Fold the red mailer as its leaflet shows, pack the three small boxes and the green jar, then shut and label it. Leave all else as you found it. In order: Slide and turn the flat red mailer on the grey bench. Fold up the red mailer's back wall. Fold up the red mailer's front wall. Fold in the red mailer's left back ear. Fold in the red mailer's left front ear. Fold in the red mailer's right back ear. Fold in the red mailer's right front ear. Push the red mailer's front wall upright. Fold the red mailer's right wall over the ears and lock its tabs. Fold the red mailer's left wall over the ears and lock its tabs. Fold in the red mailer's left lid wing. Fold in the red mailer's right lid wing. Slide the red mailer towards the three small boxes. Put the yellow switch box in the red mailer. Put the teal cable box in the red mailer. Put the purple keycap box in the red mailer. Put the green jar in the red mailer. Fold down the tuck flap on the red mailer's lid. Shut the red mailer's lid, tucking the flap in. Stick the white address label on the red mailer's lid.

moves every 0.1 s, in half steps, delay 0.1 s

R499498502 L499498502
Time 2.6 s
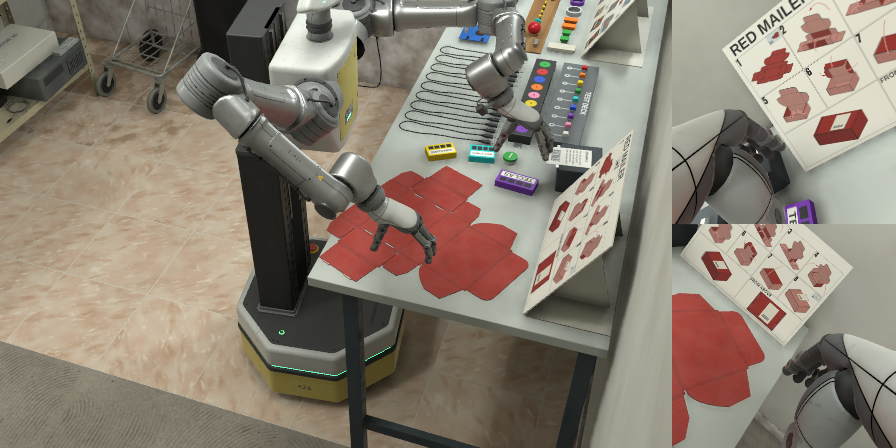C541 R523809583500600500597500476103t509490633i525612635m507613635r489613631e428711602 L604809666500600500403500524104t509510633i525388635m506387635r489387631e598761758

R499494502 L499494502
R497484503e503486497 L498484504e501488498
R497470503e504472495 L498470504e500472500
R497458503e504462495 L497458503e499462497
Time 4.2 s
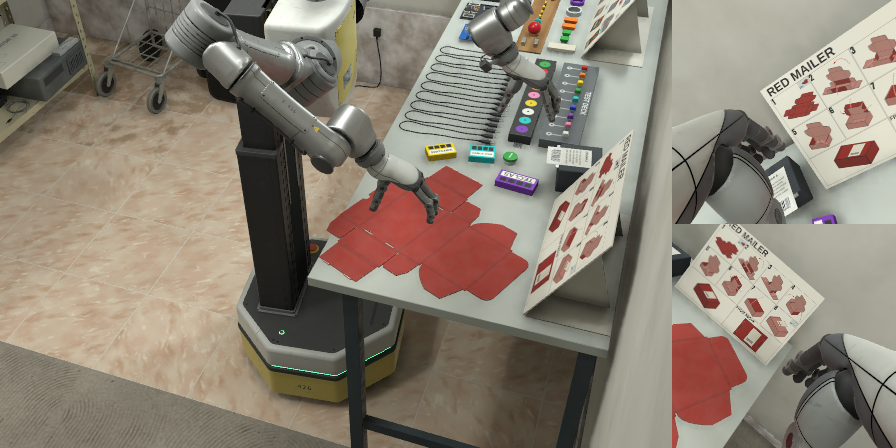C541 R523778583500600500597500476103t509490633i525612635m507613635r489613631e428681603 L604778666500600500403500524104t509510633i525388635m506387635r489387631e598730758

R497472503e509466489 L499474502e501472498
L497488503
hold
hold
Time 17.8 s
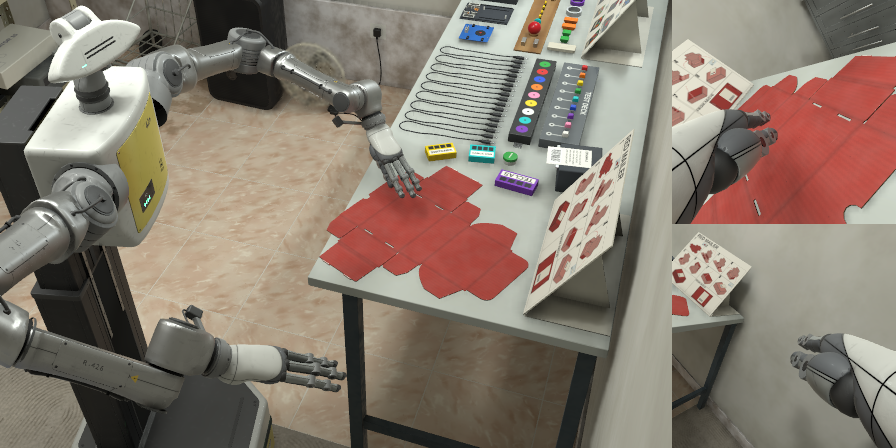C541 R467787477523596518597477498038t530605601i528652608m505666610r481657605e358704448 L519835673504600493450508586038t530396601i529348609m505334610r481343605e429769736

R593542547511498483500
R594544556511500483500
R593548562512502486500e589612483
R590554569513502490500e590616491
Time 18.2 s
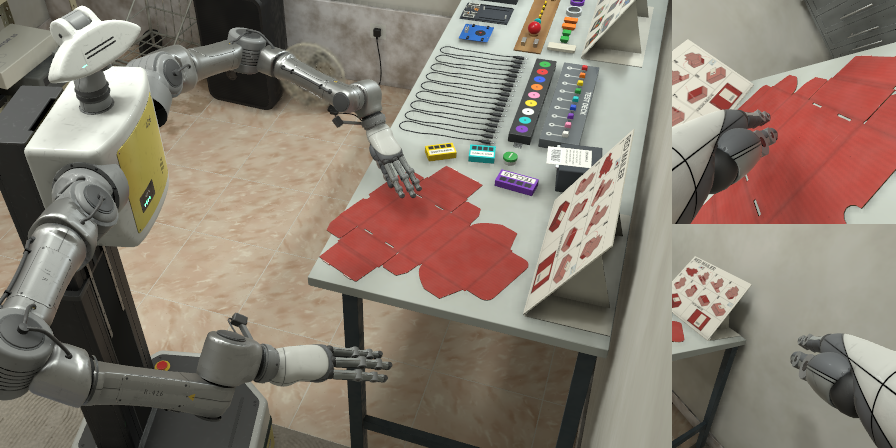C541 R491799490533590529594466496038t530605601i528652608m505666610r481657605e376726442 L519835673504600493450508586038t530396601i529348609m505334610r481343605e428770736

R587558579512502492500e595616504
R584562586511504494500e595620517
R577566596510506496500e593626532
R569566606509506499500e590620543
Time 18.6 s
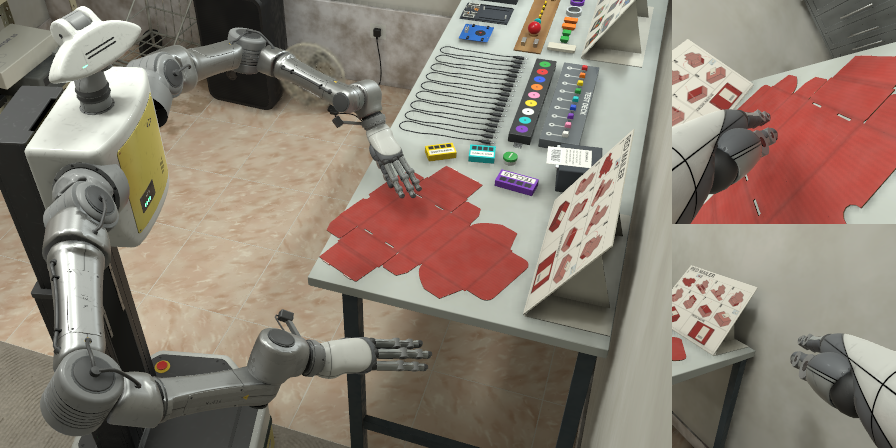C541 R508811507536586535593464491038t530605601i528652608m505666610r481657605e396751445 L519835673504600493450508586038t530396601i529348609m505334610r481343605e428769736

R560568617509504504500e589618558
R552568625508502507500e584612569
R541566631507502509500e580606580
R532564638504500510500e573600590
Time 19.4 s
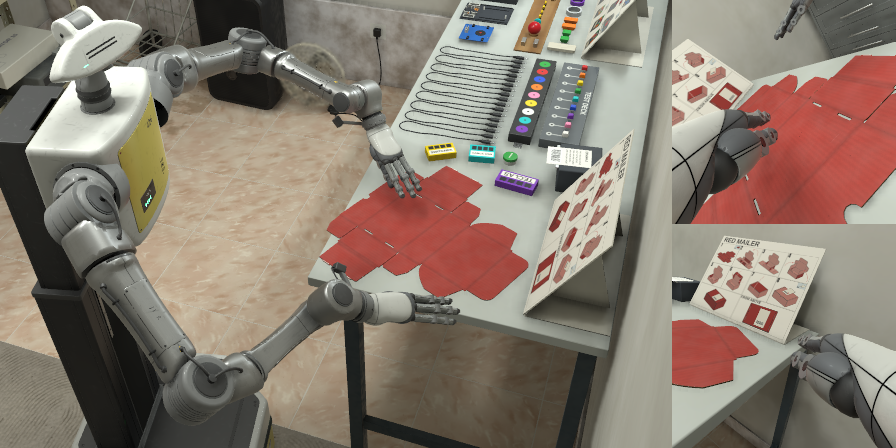C541 R524838565522588541597479492038t530605601i528652608m505666610r481657605e428792481 L519835673504600493450509586038t530396601i529348609m505334610r481343605e428769736

R513508622480486502500e547548612
R511498610478484502500e541538610
R507492600476484501500e536528608
R503486592475484498500e529518603
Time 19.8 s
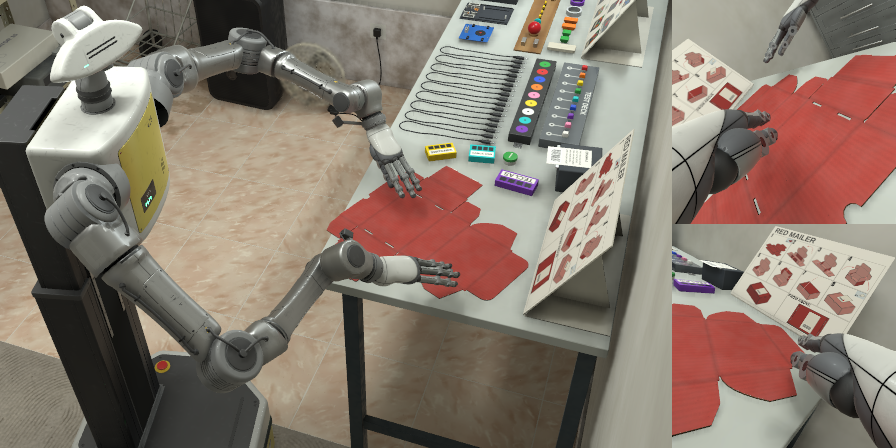C541 R527839589516595528598481507038t530605601i528652608m505666610r481657605e437801505 L519835674504600493450509586038t530396601i529348609m505334610r481343605e428769736

R498486584477482499500e525514597
R493486575478482502500e520510588
R490484567480484502500e517504580
R486486561484484502500e512502572
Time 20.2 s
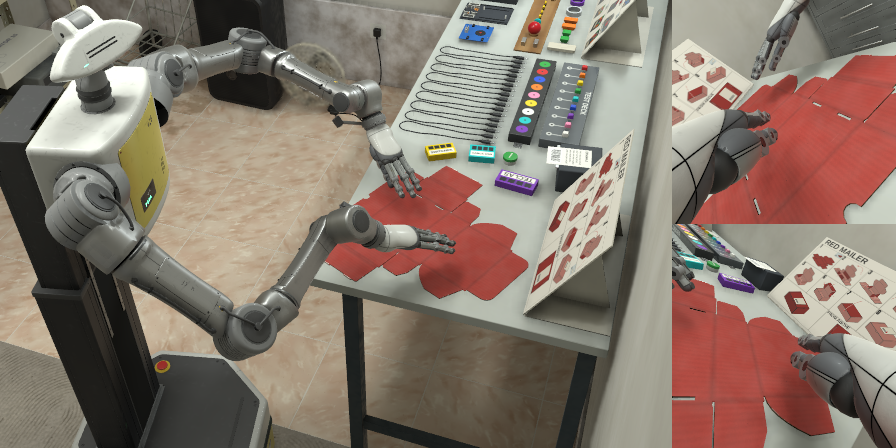C541 R526836608511599512596486525038t530605601i528652608m505666610r481657605e441803524 L519835674504600493450509586038t530396601i529348609m505334610r481343605e428769736

R485488552486486503500e507500563
R485488541488488504500e507498552
R486488533490490503500e505498541
R490492524493492501500e502498531
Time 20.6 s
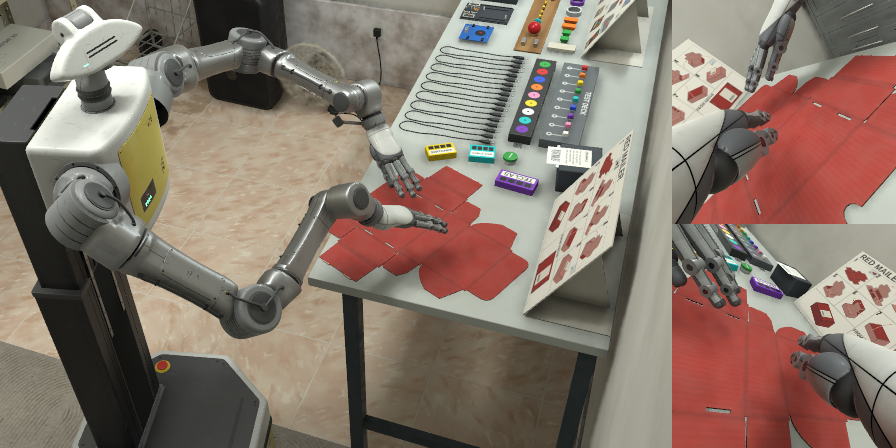C541 R523834617508600504594491534038t530605601i528652608m505666610r481657605e442803536 L519835674504600493450509586038t530396601i529348609m505334610r481343605e428769736

R492494514
R494496504
R496498500
hold
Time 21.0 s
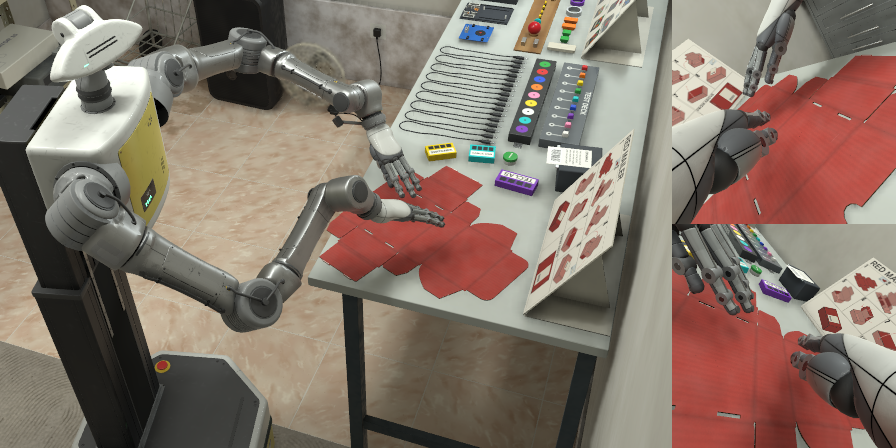C541 R522834618508600503593491535038t530605601i528652608m505666610r481657605e442803538 L519835673504600493450509586038t530396601i529348609m505334610r481343605e428769736

R498498499
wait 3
R495496496
hold
hold
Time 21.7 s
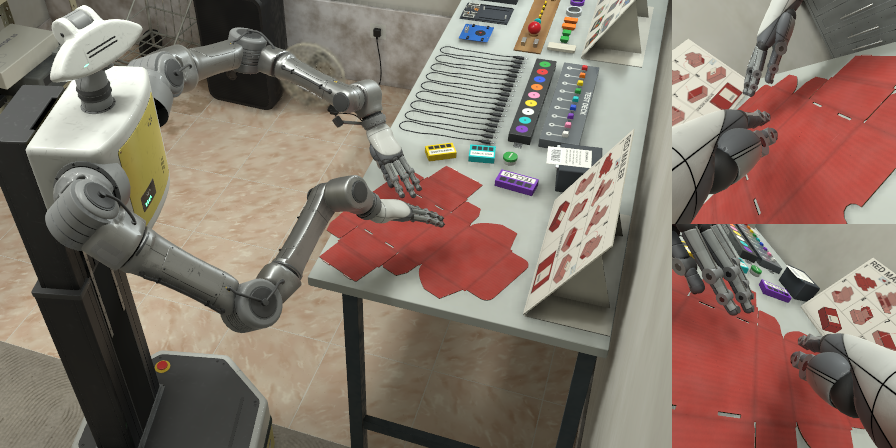C541 R522834618508600503593491535038t530605601i528652608m505666610r481657605e442803538 L519835673504600493450509586038t530396601i529348609m505334610r481343605e428769736

hold
R498530499 L498528499
R497562501498500499500 L498556499500502500500
R497570501 L498564499
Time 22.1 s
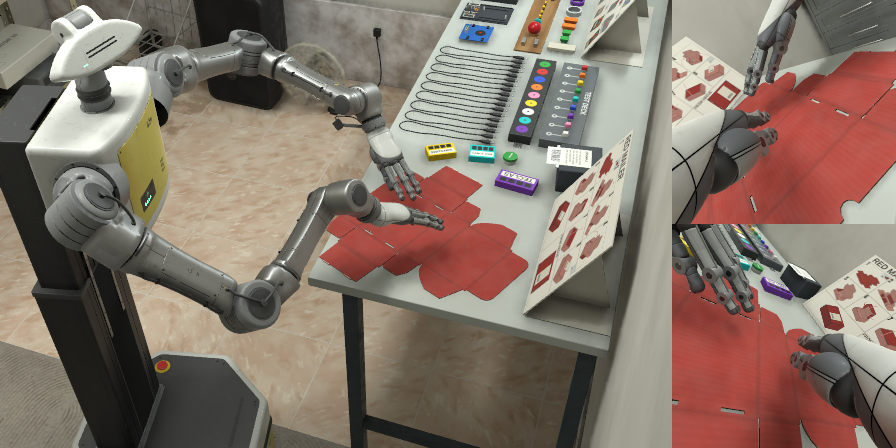C541 R522841618508600503593491535038t530605601i528652608m505666610r481657605e440805539 L519842674504600492451509587038t530396601i529348609m505334610r481343605e429773735

R496562498 L500556500
R496554498 L498550499
R496550498 L496544498
R496544498 L496538498
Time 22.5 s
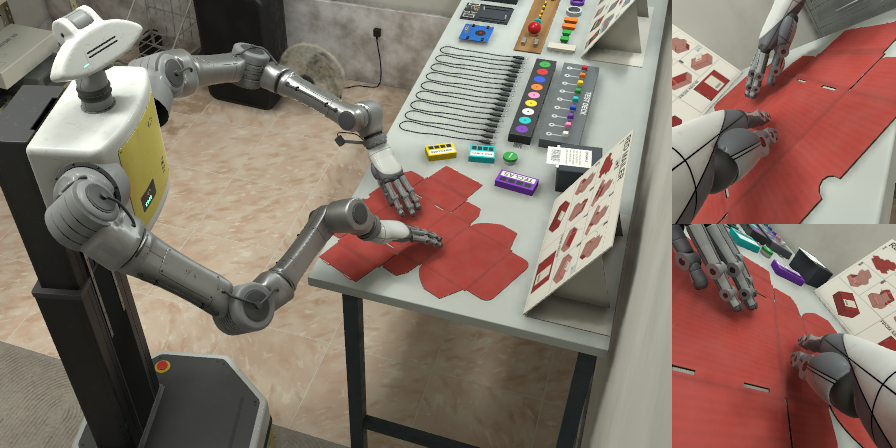C541 R522854618509600503593491535037t531606600i528652608m505666609r481657605e436809541 L519854674504600492451509587037t531394600i529348608m505334609r481343605e429780731

R497536497 L497532497
R499530497t500499502i501502497 L497526497t500501501m500501501
R501524498t499498503i501501498m500497504 L499522497i500498497
Ri501501498
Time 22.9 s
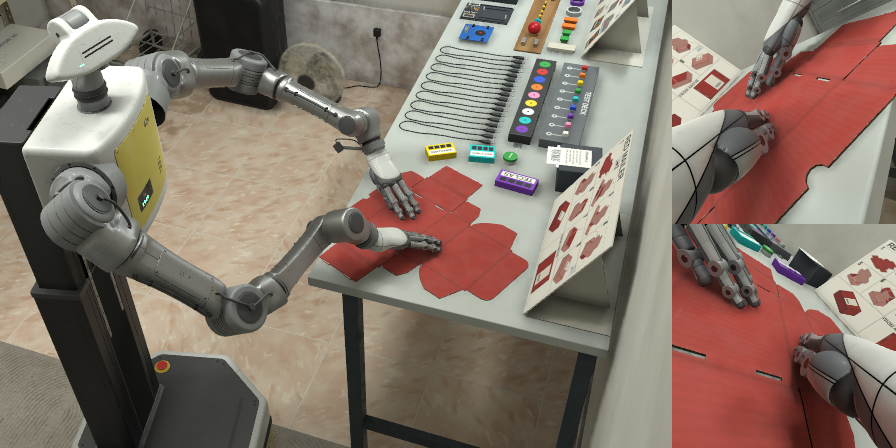C541 R522857619513599505593487535036t532610594i528655605m504669606r481657604e434810541 L519856674507599489451513586036t532391595i528345605m504332607r481343605e428782730

Rt499495506i501500498m501495506r500499501 Lt499505506i501499497m501504504
R500516496t498494507i502500498 L498514495t498506508i501499497m501505505r501500500
R497516486495496511500t498493508i501496502r500498502 L486514486508496506500t498507509i501499497m501505506
R494516474495490511500t498492510i502500498m501494507 L472514473510492506500t498508509i501499497m501504505
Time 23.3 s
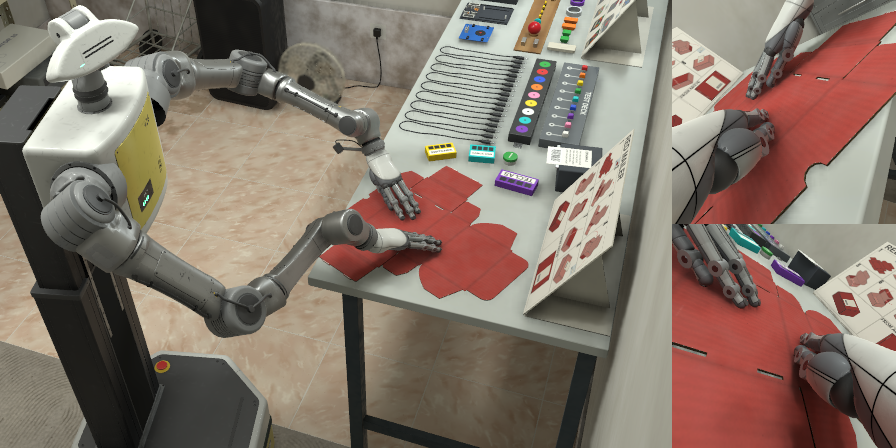C541 R522857618513599505592486537037t532610594i529656603m505669606r481658604e434811540 L518856673507599488449514585036t532391595i528345605m503332607r481343604e427783730

R487514462494486510500t497490513i501497500m501493508e511488461 L458514461510490506500t498508510i501499496r500501500
R483514456494486510500i501499499m500492509e513488453 L450514454510488506500t498509511i502498495m502505506
R482514454495484511500t497488514i501503496m501491510r500498503e509490452 L445514449510486506500t497511513i502500497r500501501
R484516450495482511500t497488514i501504495m501491510r500498503 L442514446508486506500t497512514i500500499m504506507r500502502
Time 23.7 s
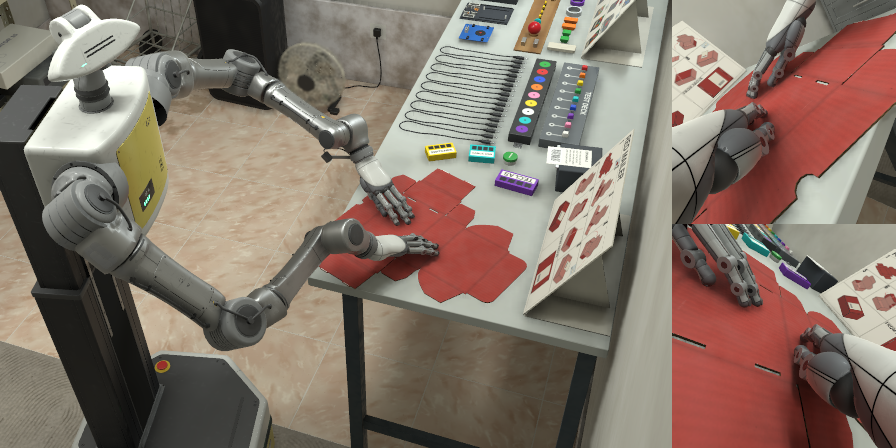C541 R519857611512599506588486546036t532610594i530655602m504668606r481657604e434810529 L510856665507599489440513579037t532391595i530344601m502332607r481343604e420785732

R483516447495480511500t496487515i500501501m502491510 L439514443508484506500i499502504m504506508r500501501
R481516447494480510500i499497505m502490511 L438514440508484506500m505507508r500502502
R481518447494480510500m502490511 L437516437508484506500t496513515i500502504m506507509r500502503
R481518447494480510500t496487515i499498503m502489512 L436516435508482506500t496514515i500500501m506506507r500501501
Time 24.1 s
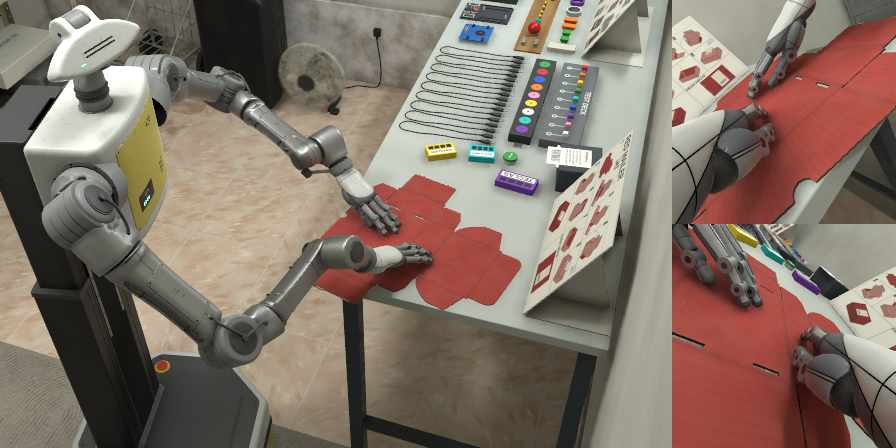C541 R516856601512599507579486559037t532608595i529655603m504668607r481656606e433808516 L499856653509599490429513569037t531392597i529346605m502333608r481344605e408799727

R481518447494480510500t496487516 L434516434508482506500t496514516m507507507r500501502
R479518446494478510500m502489512r500499501 L435518432510482506500t496515516m507508508r501500500
R480520449494478510500t496486516 L438518436510484508500m508511511r500499499
R481520451494480510500m503489512 L440518436509484510500t496515516m508507506
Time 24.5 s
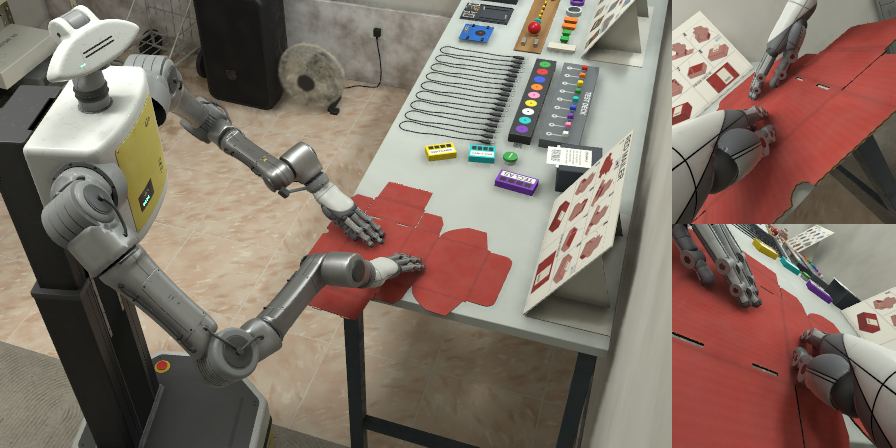C541 R512856591511599509568486572037t531608596i529655604m503667609r481656606e433803503 L487856639511599491418514555037t531394599i529345605m502335611r481344606e394814714

R482520454492482510500m503488512 L443520438509484510500t496516516m508506505
R481520456492482510500t496485517 L444520440509486510500m509505504
R483520458492484510500t496484518m503489511r500500499 L447520444509488510500m509505503
R483520463490486509500m503488512e520460473 L452520448507490509500t496517516
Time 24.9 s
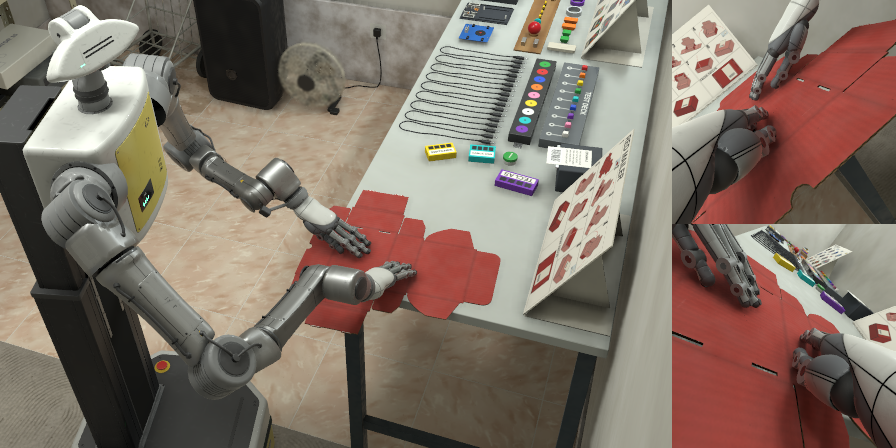C541 R509856583509599511556485581037t531607597i529655604m504666609r481655606e433797493 L475856626512599493410514541037t531393598i529345605m506334610r481344605e384825699

R486520466490488509500t496485516m503488512e520462478 L460520455507492509500t496517517m508505502
R486520471490490509500t496487515m503488512r500501499e515470485 L467518465507494509500
R489520478490494509500e512482496 L477518478m503502501
Lt495519519m503501500
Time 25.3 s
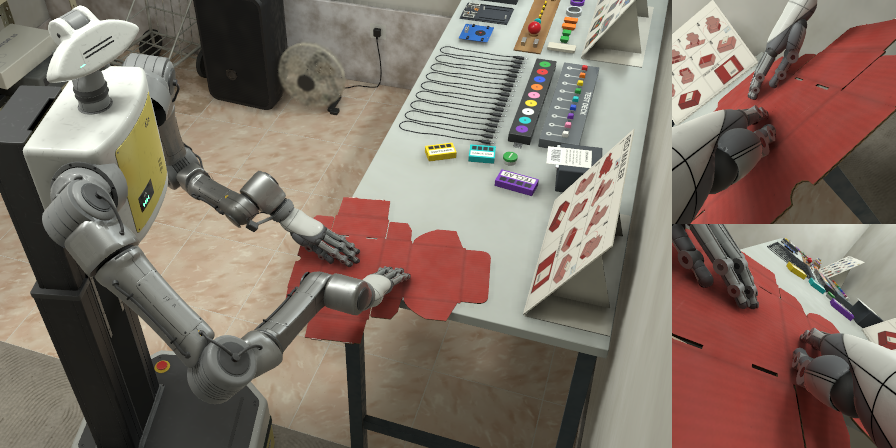C541 R507856580508599512551486585037t531607597i529655604m505666609r481656605e434791488 L471856620512599494408513536037t531393598i529345605m510335609r481344605e379828690

Rt497488514 Lt495520520m502504505
Rt497489513m503487512 Lm501500501
R495516491t497490512m503487513 Lt495521520m500505507
R497490492 Lt495521520m500502503
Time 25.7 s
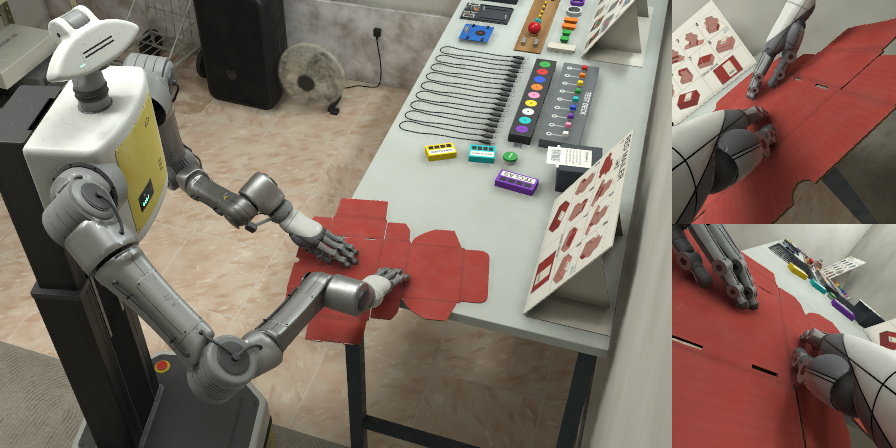C541 R507856579507599511551487585037t531607597i529655604m505666609r481656605e434791488 L471856620512599493408513536037t531393598i529345605m510335609r481344605e379828690

R497464492t497491511 Lt495521520m499503504
R496454494t498492509m501489510 Lt495522520m498504505
R496458498t500501499m499492507 Lt495521520m498504505
R498476495t501504496m498507494 Lm497504505
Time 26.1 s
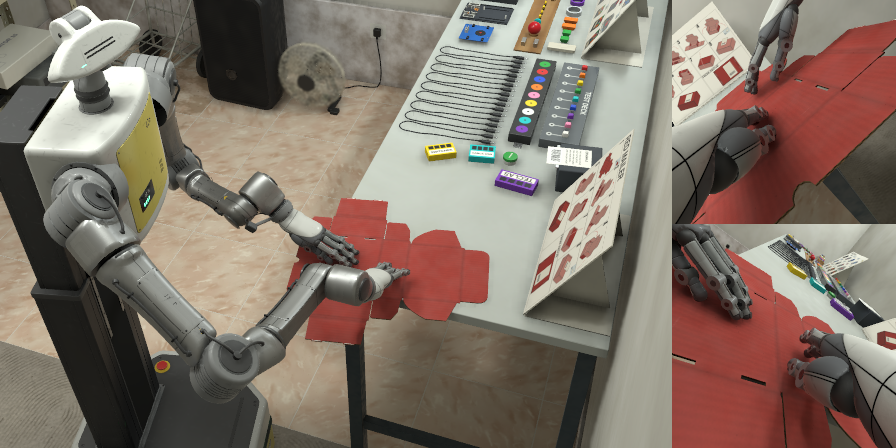C541 R507848578505600508552490585040t529598608i529655604m507653622r481656605e436787486 L471856620512599493408514537037t531393599i529345605m509335611r481344605e379828690

R498492488500500500500t501505495m498510491 Lt495522520m496504505
R498500478503500497500t501505495m498512488 Lt494522521m496505505
R498500469506500496500 Lm495504505
R496500457510500496500 Lm495504504
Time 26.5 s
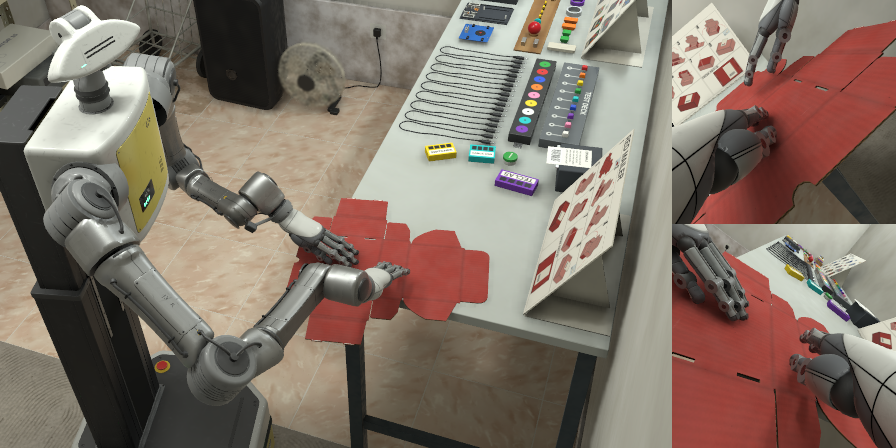C541 R506847573507599511551487585039t530604602i529655604m505665611r481656605e434786482 L471855620512599493408514537038t531394599i529345605m507335611r481344605e379828691

R495504448511500494500 Lm495504504
R495506438515502491500 Lm494503504
R496506431515502491500
R494510424516500492500 Lm495503503
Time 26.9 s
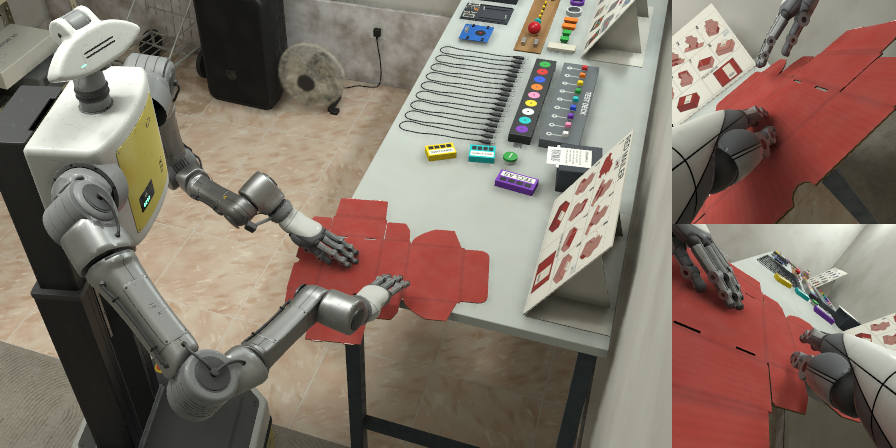C541 R506848559514597522551474582039t530605601i529655604m505666610r481656605e425783472 L471855620512599493408514537038t531394599i529345605m505335611r481344605e379828691

R493512417517500490500 Lt494522520m496503503
R496514414518502488500e472464458 Lm496501501
R497514419517502490500e450514475 Lt494523521m496503503
R496508442514500493500e447542491 Lm497502502
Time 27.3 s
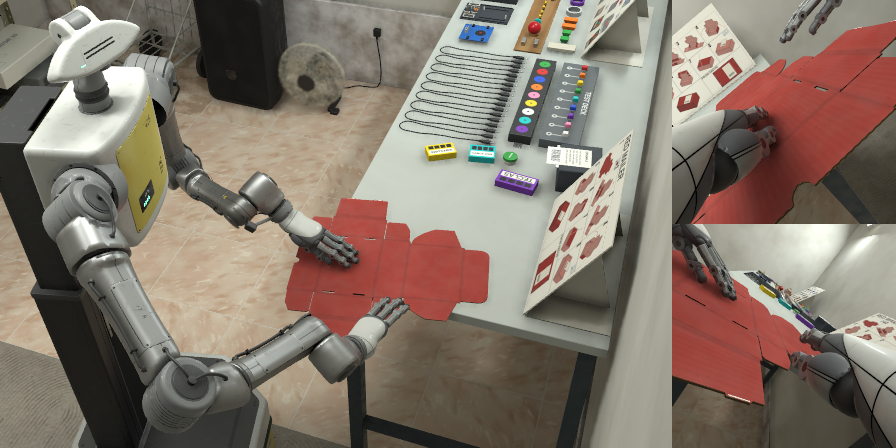C541 R505851543522592533549461578039t530605601i529655604m505666610r481656605e417779463 L471855620512599493408514537038t531394599i529345605m503334610r481344605e379828691

R495502476e472528499 Lt494524521m498504503
Lt494524521m498503503
R500500504 Lt494523521m499503503
Lt494524521
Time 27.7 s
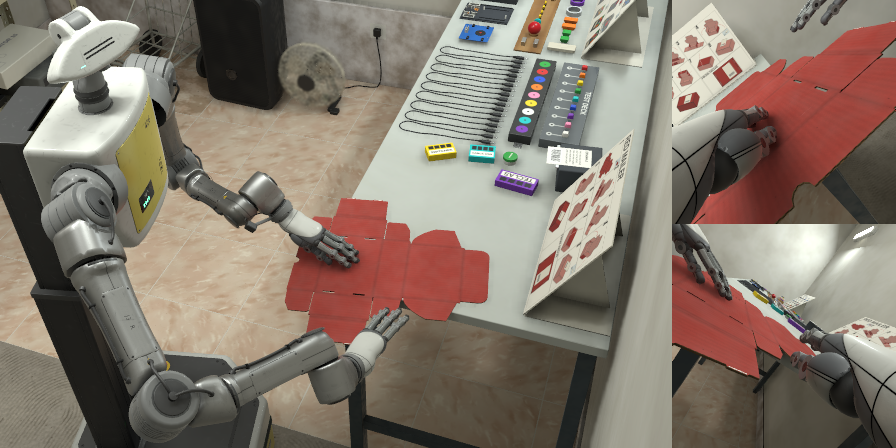C541 R505851540523591536548458577039t530605601i529655604m505666610r481656605e413782463 L471855620512599493408514537038t531394599i529345605m503335611r481344605e379828691

Lm500502502
hold
R501500503 Lm501502502
hold
Lt494523521
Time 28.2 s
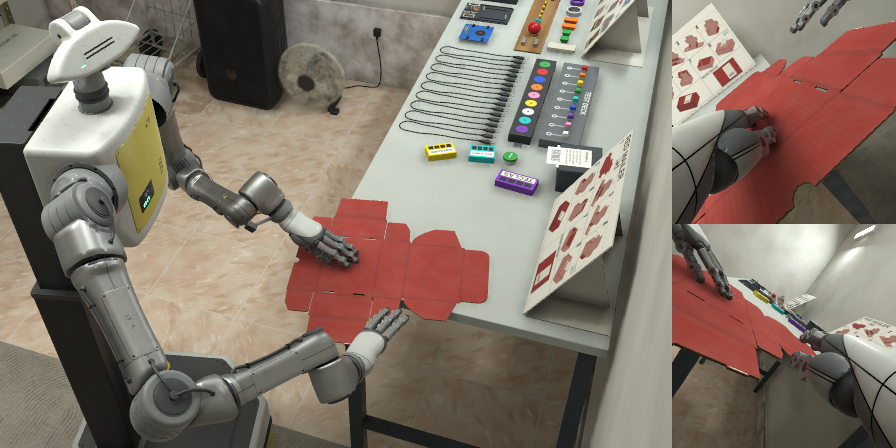C541 R505851540523591536548458577039t530605601i529655604m505666610r481656605e413782463 L471855620512599493408514537038t531394600i529345605m503335610r481344605e379828691

R499500502 Lm501502502
Lt494522520
R501510503503500499500 Lt494523521m502502503
R507550503512498492500 L493518501508502512500t495522520
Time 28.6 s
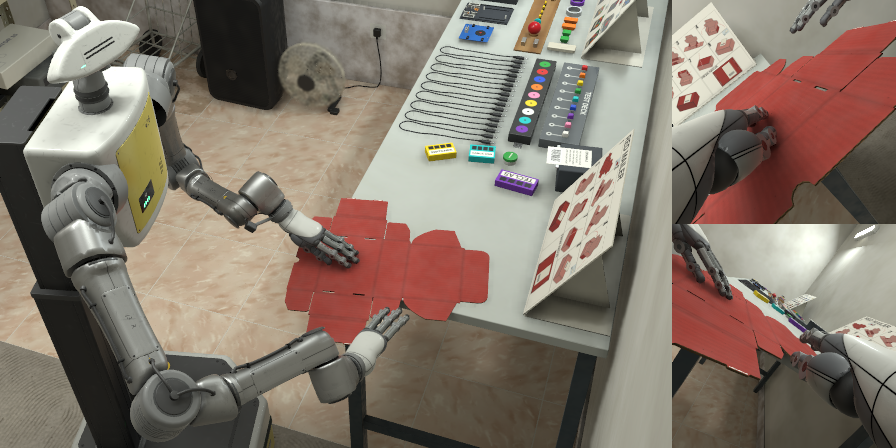C541 R506853541524590537547456576039t530605601i529655604m505666610r481656605e413784464 L471855620512599493408513537038t531394599i529345605m504334610r481344605e379828691

R512586503523496486500 L493518501509502515500
R510596506527496483500 L491516501509502515500
R509584515523498486500 L491516501508502516500t494523521
R508564523518498488500 L491516501507502516500
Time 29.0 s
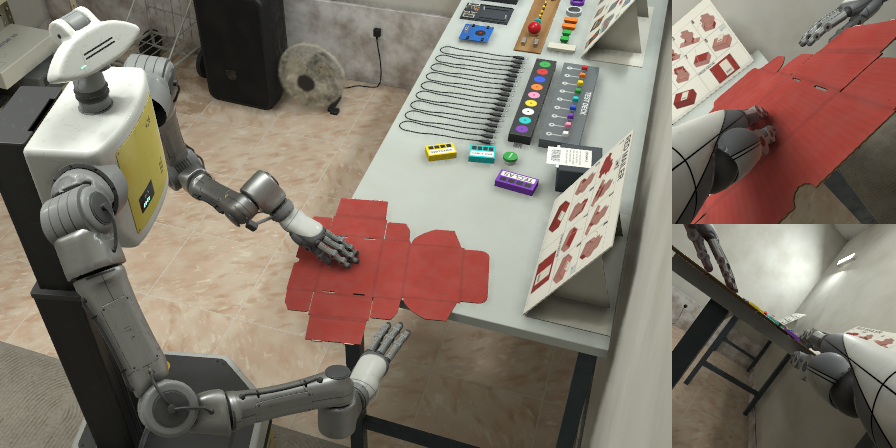C541 R509872544532578554539437567039t530605601i529655604m505666610r481656605e409809484 L470855620507600495407509537039t531394600i529345605m504333609r481344605e381829690

R508542527515498491500 L490518503507502516500t494524521m502503504
R509520532509500495500 Lt495522520
R508508538503500497500e516506528 L493518501m503504504
R509504547503500497500e515504526 Lm503503503
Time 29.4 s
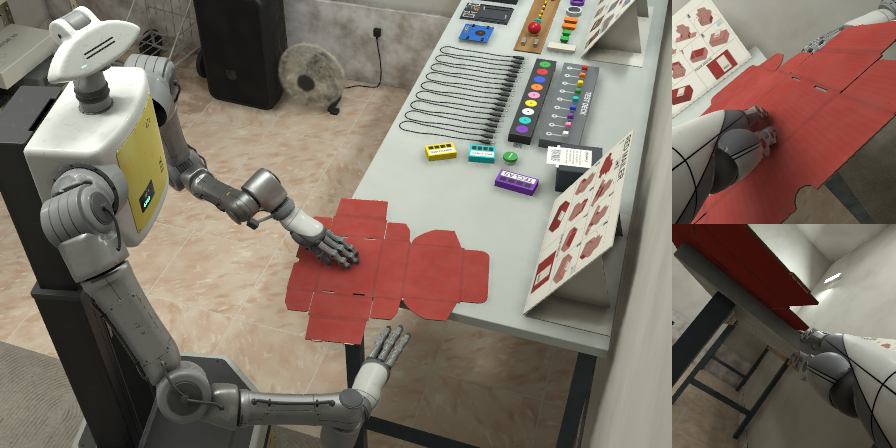C541 R510876550534573559536431563039t530605601i529655604m505666610r481656605e413814495 L470854620506600495407507537040t531395600i529345605m504332608r481344605e382829690

R510502554503500497500
R512500561 Lm503506506
R511500558501502498500 Lm503506507
R506498537 Lm503507507
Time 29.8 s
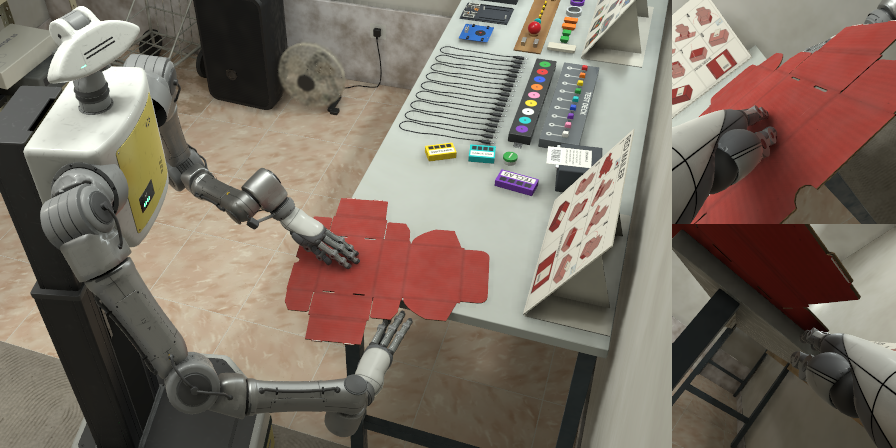C541 R513877563536571561535430562039t530605601i529655604m505666610r481656605e415816502 L470854620505600495407507537040t531395600i529345605m504333608r481343605e382829690

R500498511500500500500
Lm503507508
hold
R500496500
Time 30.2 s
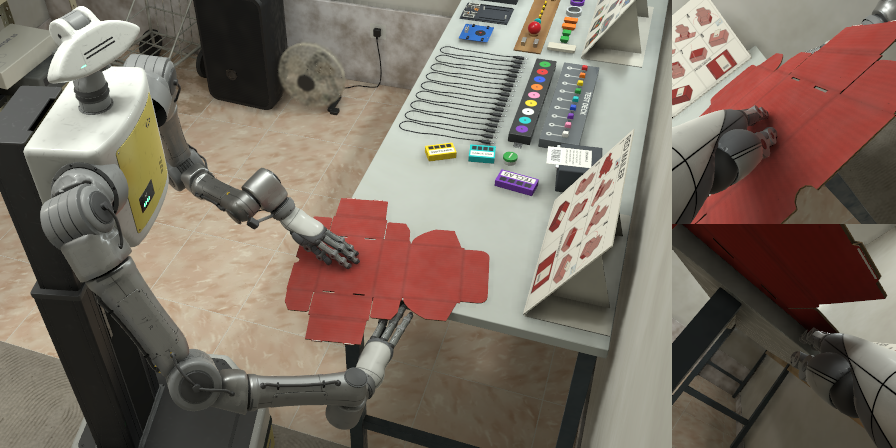C541 R513877564536571561535429562039t530605601i529655604m505666610r481656605e415816503 L470854620506600495407507537040t531395600i529345605m504333608r481344605e383829690

R502482501500498500500 Lm504507508
R503468503500494500500 Lm504508508
R510460508503484499500 Lm504508509
R516458513503476499500e555468508
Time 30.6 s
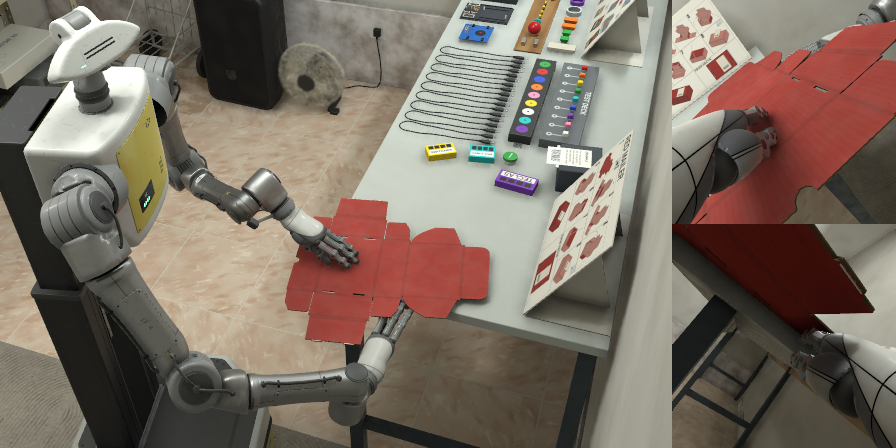C541 R514870565531570564530429564037t530605601i529653607m505664612r481656605e417814501 L470854620506600495407507537040t530395601i529345605m504333609r481344605e383829690

R516462519502474501500m500502498e561464514 Lm504508509
R511468522500476500500m500502497e558466517 L492522503
R508468523497476501500 Lm504509510
R505468519493478501500i503506494m501502498 Lt495520518m504510510
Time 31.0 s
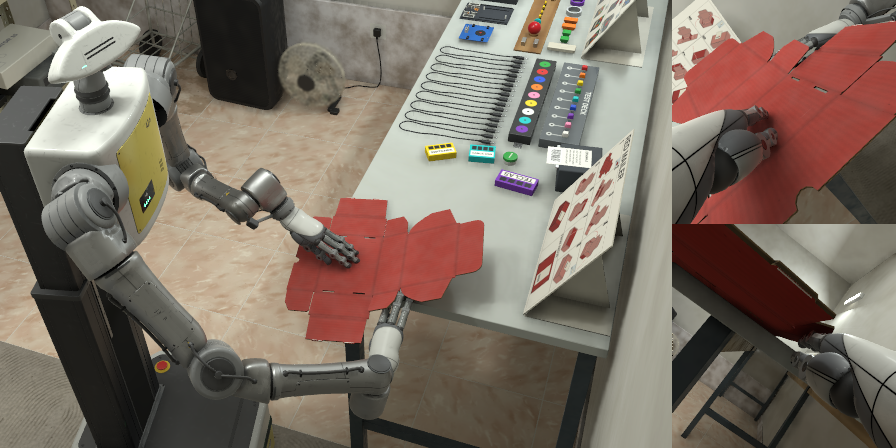C541 R516864568519571568519430569036t530605601i526649611m504666610r481656605e429807504 L470854620507600494407509536041t530396602i529345605m503333609r481344605e382829690

R500466515488478502500i504507493 Lm505510510
R497462507482480501500m500500501 Lt495519517
R491460505477482504500i505508490
R486462503474484505500i506508489 Lm506509510
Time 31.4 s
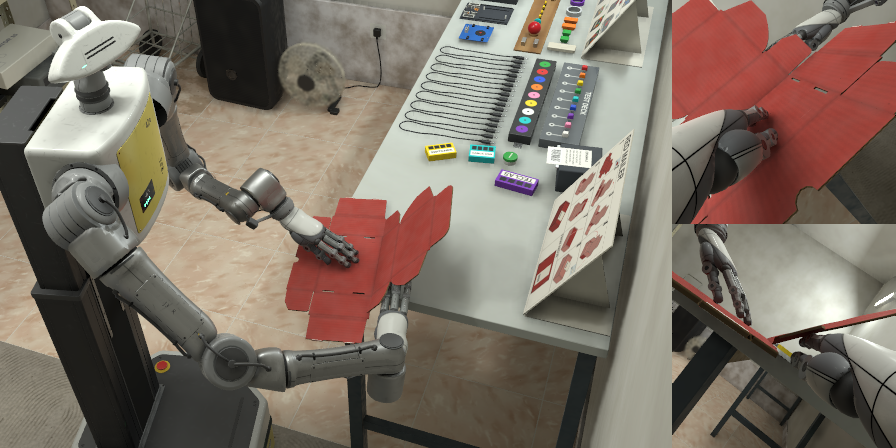C541 R516859569509579560511439579039t530605601i526653608m505667609r481656605e434801501 L470854620507600494407508537040t530396602i529345605m504334610r481344605e381829690

R483466499475488503500i506508490m500499501
R481470494478492502500i505504494m500499500 Lm505509509
R476470495478494500500 Lt496518516m505509508
R476470501478494500500i504501498 Lm505508508
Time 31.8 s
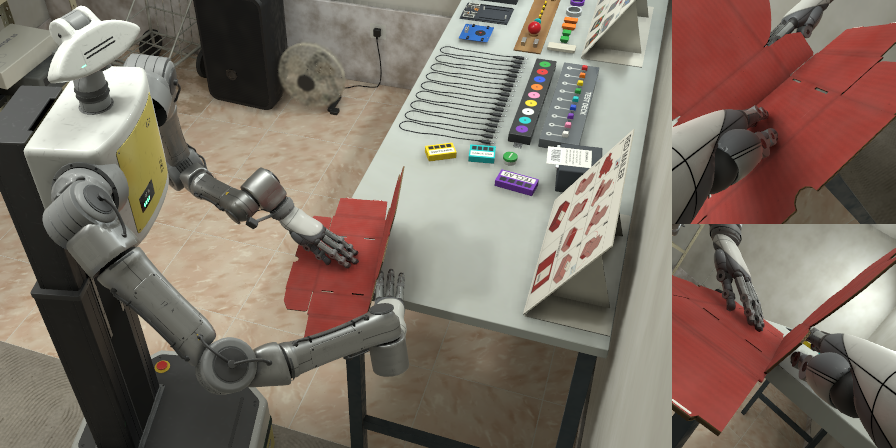C541 R512853568504589545508455589040t530605601i528657602m505665611r481656605e434794492 L470854620507600494407508537040t530396602i529345605m505335611r481344605e382829690

R483472521478496502500e516460476 Lm505508508
R490472541476498501500i505502498
R490474552477498499500
R485482548478498500500i504500500
